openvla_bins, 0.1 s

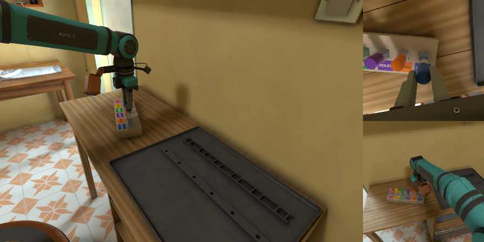R -212 -67 812, -5 86 51, 60 43 -67, 23. Camera 1278, 5 -86 -51

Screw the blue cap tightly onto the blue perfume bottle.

128 132 130 128 128 128 42
